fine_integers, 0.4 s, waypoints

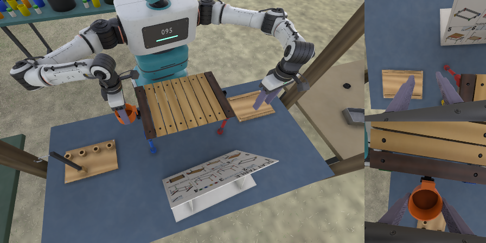R 334 -276 227, 0 0 -100, 99 -12 0, 76. L 542 276 264, 0 0 -100, 6 -100 0, 56. Base. Camera 795 -232 854, -45 23 -86, 41 91 3
33367,-27622,22681,23486,20864,-54,7636,54242,27608,26369,31396,877,31,5589,0,0,0

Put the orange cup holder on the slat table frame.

33273,-27569,21629,23487,20870,-53,6913,54249,27586,26399,31378,859,-40,5589,-21,-5,-2
